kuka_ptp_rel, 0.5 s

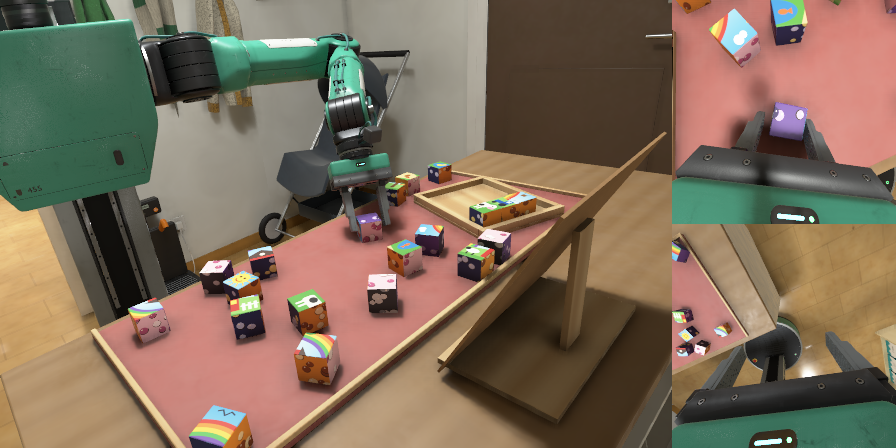R joints 115 45 -89 107 -68 102 -115, 514 -199 330, 0 0 -100, 0 -100 0, 110. L joints 102 106 -120 133 66 -52 18, 399 454 36, 45 -12 -89, -27 -96 0, 52. Torso joints 589. Base. Camera 1077 73 385, -83 38 -41, 46 88 -11

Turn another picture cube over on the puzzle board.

R: PTP_REL {A1 0.16, A2 0.11, A3 0.10, A4 0.35, A5 0.12, A6 0.02, A7 0.27}
L: PTP_REL {A1 -0.99, A2 -15.10, A3 5.19, A4 -8.03, A5 13.94, A6 -23.01, A7 2.69}
